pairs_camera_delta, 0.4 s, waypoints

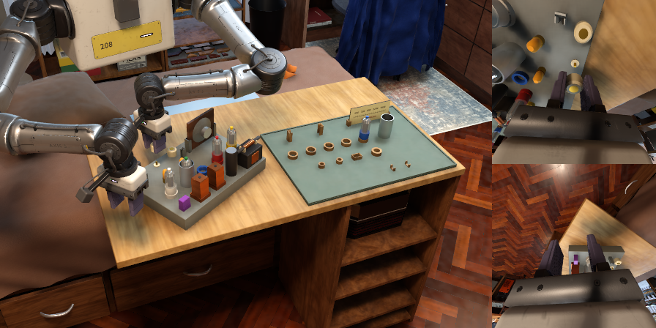R -267 88 1246, -2 78 62, -89 -30 35, 42. L -254 -55 1551, -1 78 62, -78 -40 49, 26. Base. Camera 1829, 1 -78 -62

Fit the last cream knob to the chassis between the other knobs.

R: position x=+1 y=+0 z=+1 | L: position x=-2 y=+25 z=+21 rotation rx=-0.2 ry=+0.0 rz=+0.2 grip=-26
